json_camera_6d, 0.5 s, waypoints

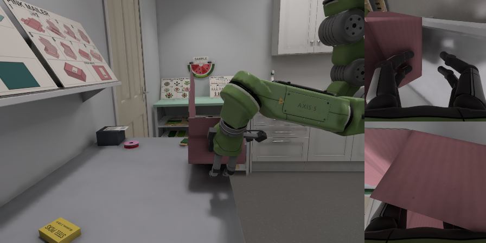R 127 120 901, -57 80 18, -5 19 -98, 0, tips 19 -6 147, 18 7 145, -18 2 145, -18 -12 147. L 101 109 639, -8 64 76, -5 76 -64, 52, tips 18 37 146, 18 -31 146, -18 -37 147, -18 37 147. Base. Camera 1215, -4 -98 -22
{"right": {"position": [0.127, 0.120, 0.901], "rotation": [0.820, 0.569, 0.069, -0.047, 0.186, -0.981], "gripper": 0.000, "thumb": [0.019, -0.006, 0.147], "index": [0.018, 0.007, 0.145], "middle": [-0.018, 0.002, 0.145], "ring": [-0.018, -0.012, 0.147]}, "left": {"position": [0.101, 0.109, 0.639], "rotation": [0.996, 0.088, 0.033, -0.046, 0.764, -0.643], "gripper": 0.052, "thumb": [0.018, 0.037, 0.146], "index": [0.018, -0.031, 0.146], "middle": [-0.018, -0.037, 0.147], "ring": [-0.018, 0.037, 0.147]}, "base": [0.000, 0.000, 0.000]}

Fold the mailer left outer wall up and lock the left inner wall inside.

{"right": {"position": [0.125, 0.124, 0.897], "rotation": [0.812, 0.579, 0.071, -0.056, 0.198, -0.979], "gripper": 0.001, "thumb": [0.019, 0.020, 0.131], "index": [0.018, -0.025, 0.125], "middle": [-0.018, -0.026, 0.124], "ring": [-0.018, 0.025, 0.125]}, "left": {"position": [0.101, 0.111, 0.641], "rotation": [0.994, 0.097, 0.041, -0.045, 0.744, -0.667], "gripper": 0.079, "thumb": [0.018, 0.037, 0.146], "index": [0.018, -0.059, 0.146], "middle": [-0.018, -0.043, 0.147], "ring": [-0.018, 0.037, 0.147]}, "base": [0.001, 0.000, 0.001]}
